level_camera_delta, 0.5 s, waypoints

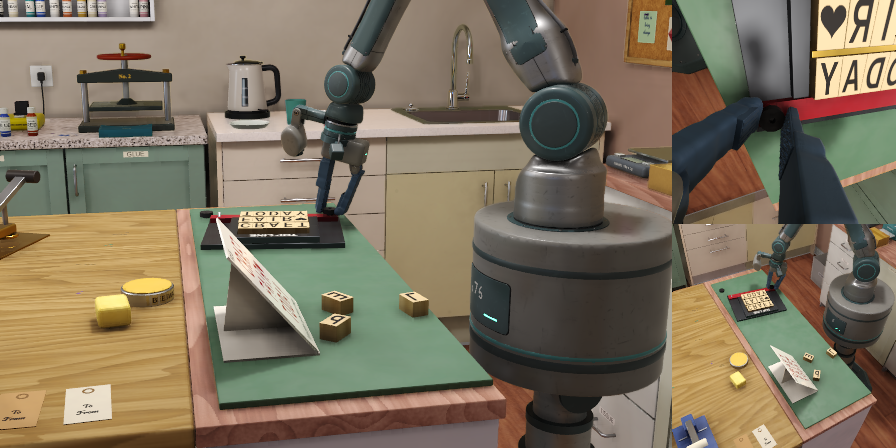R -23 381 1656, -20 98 6, -93 -21 30, 25. Base. Camera 429, 0 24 97, 100 0 0

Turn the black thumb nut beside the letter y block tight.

R505499509499587500495 B501499500
